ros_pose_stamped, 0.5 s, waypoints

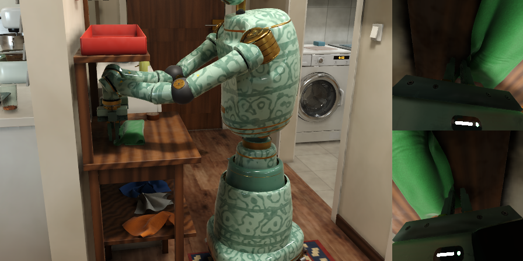R 602 -49 804, 0 1 -100, 100 1 0, 14. L 609 87 797, 0 0 -100, -100 0 0, 14. Base. Camera 572 1622 1324, -17 -93 -31, -98 18 0
right_pose: {position: {x: 0.6019, y: -0.0493, z: 0.8041}, orientation: {x: -0.704, y: -0.710, z: -0.003, w: 0.003}}
right_gripper: {position: 0.0144}
left_pose: {position: {x: 0.6092, y: 0.0868, z: 0.7972}, orientation: {x: 0.709, y: -0.706, z: 0.003, w: 0.000}}
left_gripper: {position: 0.0137}
base: {forward: 0.0000, left: 0.0000, turn_left: 0.000}

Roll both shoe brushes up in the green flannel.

right_pose: {position: {x: 0.6016, y: -0.0493, z: 0.8042}, orientation: {x: -0.705, y: -0.710, z: -0.003, w: 0.003}}
left_pose: {position: {x: 0.6247, y: 0.0909, z: 0.7977}, orientation: {x: 0.708, y: -0.706, z: 0.001, w: -0.003}}
base: {forward: 0.0001, left: -0.0001, turn_left: 0.000}
